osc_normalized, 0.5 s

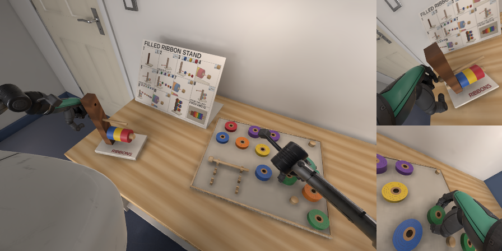R 534 -399 27, 1 0 -100, 57 -82 0, 46, tips 15 15 124, 24 76 126, 6 77 125, -10 40 65, -22 39 59. L 560 320 138, -1 -18 -98, -100 5 0, 19, tips 17 -23 106, 17 -71 108, 7 -44 74, -10 -40 66, -21 -39 59. Base. Camera 178 -152 601, 67 17 -72, 20 -98 -4

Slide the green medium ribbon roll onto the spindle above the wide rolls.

[0.005, 0.075, 0.314, 0.073, -0.010, 0.000, 0.39, 0.000, 0.045, -0.010, -0.002, -0.035, -0.007, 0.000, -0.036, -0.005, 0.001, 0.000, -0.024, 0.007, 0.007, -0.018, -0.001, -0.014, -0.003, 0.000, 0.000, 0.000, 0.60, 0.000, 0.000, 0.000, 0.000, 0.000, 0.000, 0.000, 0.000, 0.000, 0.000, 0.000, 0.000, 0.000, 0.000, 0.000, 0.000, 0.000, 0.000]
